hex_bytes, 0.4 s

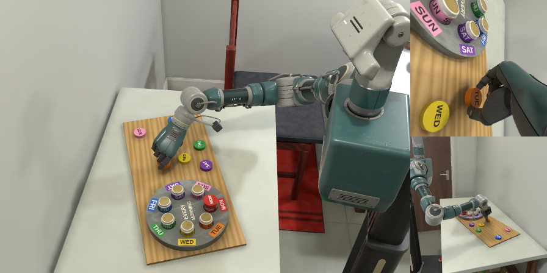R -117 1066 998, -35 93 13, -37 0 -93, 22, tips 15 21 125, 15 72 125, 6 44 67, -10 40 59, -21 40 53. Base. Camera 1110, 1 69 72, 100 -1 0

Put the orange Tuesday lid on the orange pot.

9B59EB5886FB80258AEC280080080080080080080080D7E98028107F17FA80D7F9800800800
